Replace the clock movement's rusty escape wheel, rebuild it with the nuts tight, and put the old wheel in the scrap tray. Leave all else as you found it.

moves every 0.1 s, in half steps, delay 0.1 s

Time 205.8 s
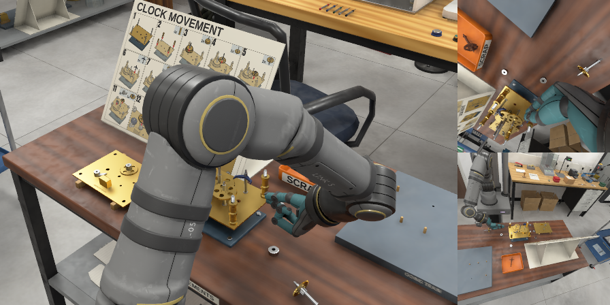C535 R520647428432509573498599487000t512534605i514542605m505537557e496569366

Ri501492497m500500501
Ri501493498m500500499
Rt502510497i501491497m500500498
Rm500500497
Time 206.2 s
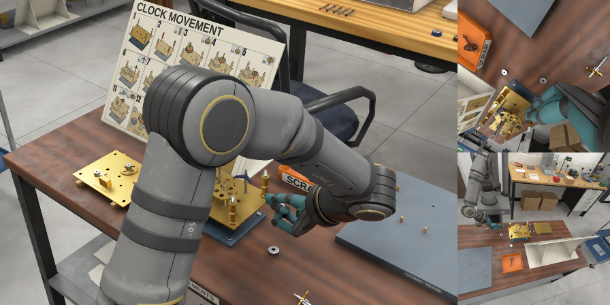C535 R520647428432509573498599487000t511535605i514543605m505537559e496569366

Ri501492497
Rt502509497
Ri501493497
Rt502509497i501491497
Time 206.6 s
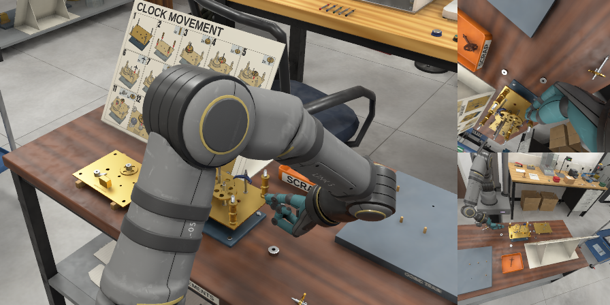C535 R520647428432509573498599487000t511536605i514543605m505537556e496569366

Rt502511496i502490496m500500499
R501500497499500498500i502488496m500501498
R507502481489492480500t502508497i501492497m500500499
R513504460475482455500t502504499i501496499m500500504
R520506439460474433500t502494500i500505500m500499507
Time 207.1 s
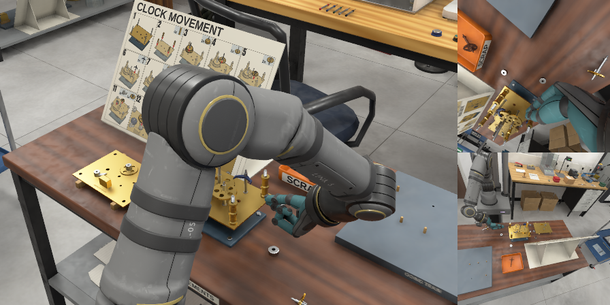C535 R520648427432511572501599485000t511536604i514543606m505537555e495568365

R522508426450470422500t502490500i499509500
R526510418444468415500t501491500m500500504
R527512414438466413500
R526512418437464413500
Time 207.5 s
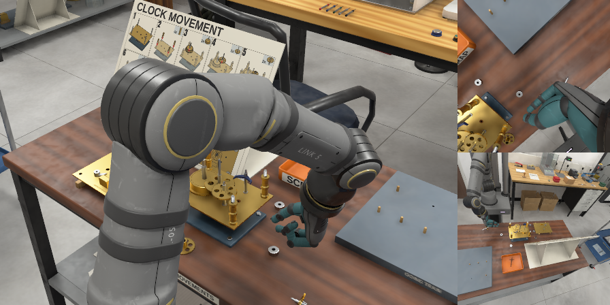C535 R524651414436556552543583464002t513528605i513549606m505536562e487563356

R524512423436460418500
R522512432437458428500
R519512441439460440500
R515508462455470458500
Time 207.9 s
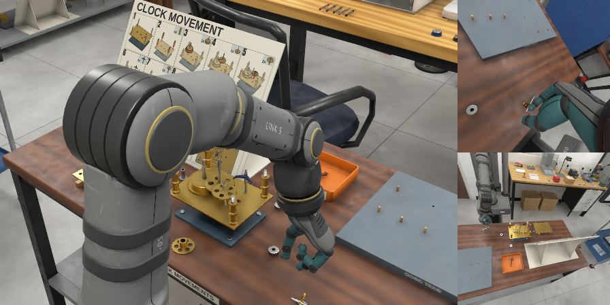C535 R529655398468594507584532457006t513526605i513552606m505537563e482560349

R508504480474482477500
R504502492
hold
hold
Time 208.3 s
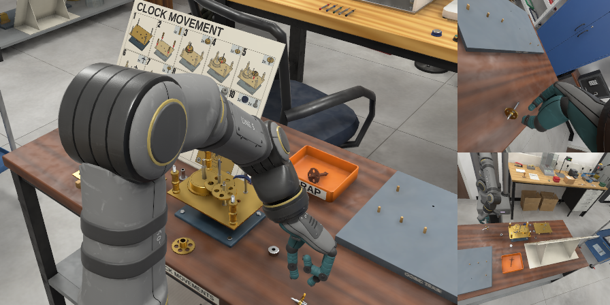C535 R530656393482598490592513462006t513526605i513552606m505537563e481561350

hold
R504512499500502500500t500501500
R504526501i500499500
R506536500
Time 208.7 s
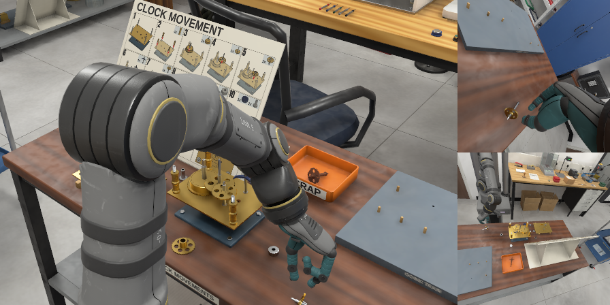C535 R530657393482598490592513462006t513526605i513552606m505537563e481561351

R504538501500502500500
R504532499
R501526497
R499520498
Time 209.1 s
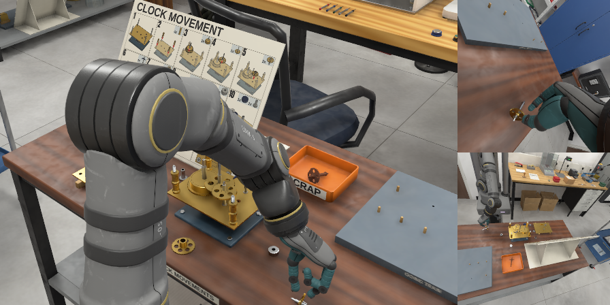C535 R531663393482598489591513461005t513527605i513551606m505537563e481562356

R497518499
R497518499
R499518498
R499514498
